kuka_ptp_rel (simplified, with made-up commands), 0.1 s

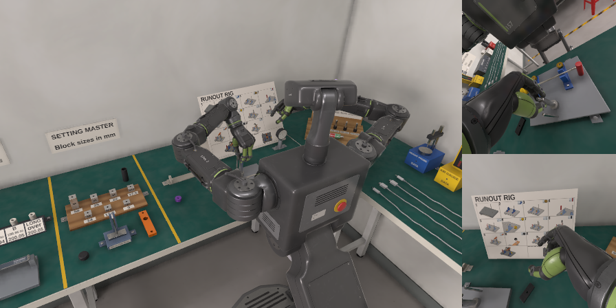R joints 105 75 -94 119 78 -48 80, 501 -228 202, 17 62 -76, 96 -27 0, 33, tips 15 14 124, 15 80 126, 6 43 74, -10 40 66, -21 39 59. L joints 89 10 -82 71 124 -105 -100, 411 -1 109, -1 -1 -100, 98 21 -1, 6, tips 17 -36 124, 24 -58 125, 6 -57 125, -10 -43 56, -22 -42 51. Torso joints 368. Base. Camera -510 584 882, 71 -41 -57, -49 -87 2

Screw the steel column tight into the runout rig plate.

R: GRIP(32.9)
L: GRIP(0.0)
L: SET_thumb({thumb_x 0.9, thumb_y 15.5, thumb_z 6.0})
L: SET_index({index_x 1.3, index_y -8.0, index_z 2.9})
L: SET_middle({middle_x 0.3, middle_y -6.6, middle_z 3.1})
